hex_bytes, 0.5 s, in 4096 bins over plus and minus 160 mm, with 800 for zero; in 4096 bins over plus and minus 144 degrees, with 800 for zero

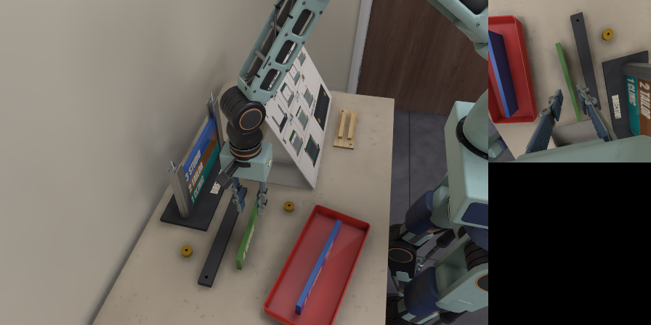R -32 710 542, 0 100 -1, -96 0 29, 35. Base. Camera 812, -5 72 69, 100 7 0

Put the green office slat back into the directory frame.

7D17FC9E1800800800C4E800800800
